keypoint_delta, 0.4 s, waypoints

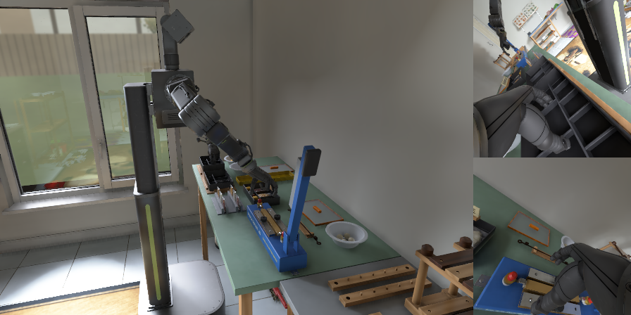R 93 510 1075, 0 100 0, 100 0 -10, 74, tips 13 -4 105, 20 83 106, 6 83 105, -9 34 55, -18 33 50. L -157 604 1696, 1 100 0, -24 0 97, 59, tips 13 -5 105, 20 -76 105, 6 -76 105, -9 -35 47, -18 -35 43. Base. Camera 652, -1 32 95, 100 2 0

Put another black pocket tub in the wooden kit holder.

R500500500504500500495500500t500500500i500500500m500500500r500500499l500500500 L496516502504500486497500514t501482499i499509500m500509499r500500500l500500500 B500500500
